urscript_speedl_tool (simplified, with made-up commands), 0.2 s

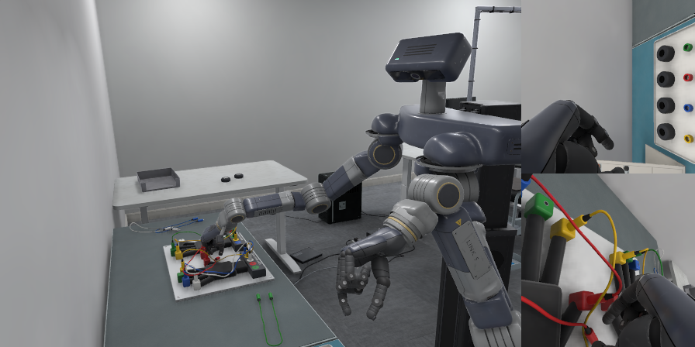R -197 638 1307, 10 93 36, -96 0 29, 11, tips 15 28 124, 15 65 125, 6 44 74, -10 40 66, -21 39 60. L 147 378 547, -20 77 -61, 95 0 -32, 12, tips 15 -28 125, 15 -67 126, 6 -44 74, -10 -40 66, -22 -39 59. Base. Camera 1451, -1 25 97, 100 4 0

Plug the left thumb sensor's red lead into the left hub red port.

right: speedl(in_tool([0.008, 0.001, 0.057, -0.06, -0.01, 0.03]), a=5)
right: rq_move(239)
right: set_thumb([-0.002, 0.012, -0.003])
right: set_index([0.001, -0.010, -0.003])
right: set_middle([0.000, 0.000, 0.000])
right: set_ring([0.000, 0.000, 0.000])
right: set_little([0.000, 0.000, 0.000])
left: speedl(in_tool([0.000, 0.000, 0.000, 0.00, 0.00, 0.00]), a=5)
left: rq_move(223)
left: set_thumb([0.000, 0.000, 0.000])
left: set_index([0.000, 0.000, 0.000])
left: set_middle([0.000, 0.000, 0.000])
left: set_ring([0.000, 0.000, 0.000])
left: set_little([0.000, 0.000, 0.000])
set_base([0.000, 0.000, 0.00])
